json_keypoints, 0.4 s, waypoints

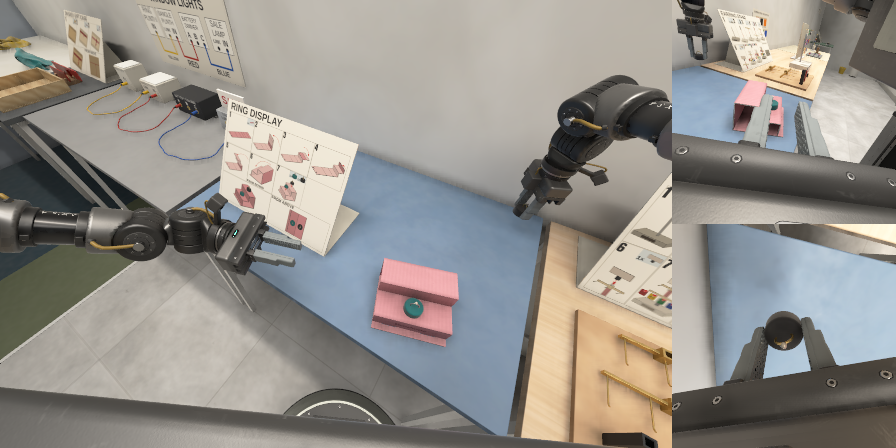R 634 -459 908, 1 0 -100, -100 7 -1, 38. L 383 108 1008, -18 -98 -1, -98 18 -5, 26. Base. Camera 128 6 1400, 64 5 -76, 8 -100 0
{"right": {"points": [633.3, -459.1, 1028.0, 662.9, -461.1, 908.2, 605.2, -457.3, 907.9]}, "left": {"points": [403.8, 225.8, 1008.6, 359.9, 111.8, 1006.7, 405.4, 103.6, 1008.9]}, "base": [0.0, 0.0, 0.000]}

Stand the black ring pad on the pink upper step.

{"right": {"points": [591.8, -399.6, 1070.6, 616.8, -394.2, 950.6, 566.2, -405.6, 950.7]}, "left": {"points": [403.6, 226.0, 1008.7, 359.7, 111.9, 1006.7, 405.3, 103.8, 1008.9]}, "base": [0.3, 0.0, 0.000]}
